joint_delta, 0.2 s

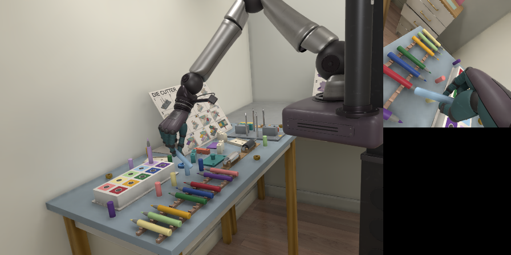R joints -7 49 36 101 23 22 -101, 412 359 114, 12 4 -99, -28 96 0, 4, tips 15 34 124, 16 60 126, 7 45 64, -10 42 56, -22 41 51. Torso joints 734. Base. Camera -356 853 420, 78 -58 -25, -61 -78 -11

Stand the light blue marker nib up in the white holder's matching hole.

R519501542517485389448496t501512496i502488496r500501499l500500500
